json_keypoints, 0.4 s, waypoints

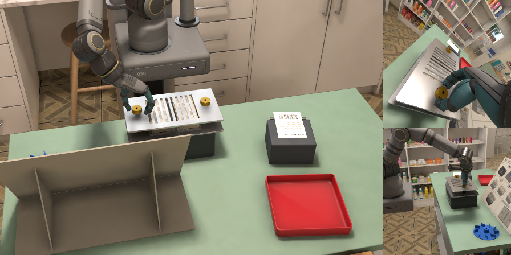R 473 -91 922, 0 -1 -100, 35 94 -1, 35, tips 14 16 104, 20 63 105, 6 64 106. Base. Camera 1562 -179 1748, -75 16 -64, 21 98 0
{"arm": {"points": [472.9, -90.1, 1042.0, 463.2, -116.8, 922.2, 482.3, -65.1, 921.8], "thumb": [13.6, 15.8, 104.2], "index": [19.9, 63.4, 105.3], "middle": [5.7, 63.6, 105.6]}, "base": [0.0, 0.0, 0.000]}

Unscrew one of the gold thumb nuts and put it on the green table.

{"arm": {"points": [470.9, -92.6, 1042.0, 442.7, -96.0, 922.1, 498.0, -88.9, 921.8], "thumb": [12.7, 15.1, 104.2], "index": [19.8, 63.1, 105.3], "middle": [5.7, 63.7, 105.5]}, "base": [0.3, 0.1, 0.000]}
